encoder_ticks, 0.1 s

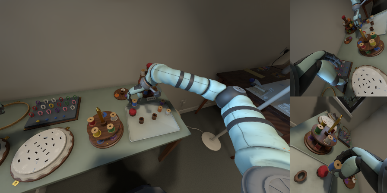R joints 77 63 -55 102 114 -70 2, 546 -124 129, 0 0 -100, 35 94 0, 19, tips 13 24 104, 20 57 105, 5 55 105. L joints 75 108 -43 122 129 -67 23, 466 295 272, 0 -1 -100, -82 57 0, 39, tips 12 -13 104, 20 -65 105, 5 -65 105. Torso joints 148. Base. Head -20 31. Camera 211 -30 520, 64 -29 -71, -33 -94 9
2925,2760,1425,3212,3341,1256,2069,19,13,24,104,20,57,105,5,55,105,2900,3280,1558,3437,3515,1284,2315,39,12,-13,104,20,-65,105,5,-65,105,148,0,0,2048,1823,2404

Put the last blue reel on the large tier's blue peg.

2971,2675,1400,3186,3307,1250,2116,4,15,40,99,19,49,103,5,47,102,2899,3281,1558,3437,3516,1286,2313,39,13,-14,104,20,-66,105,5,-65,105,148,0,0,2048,1823,2404
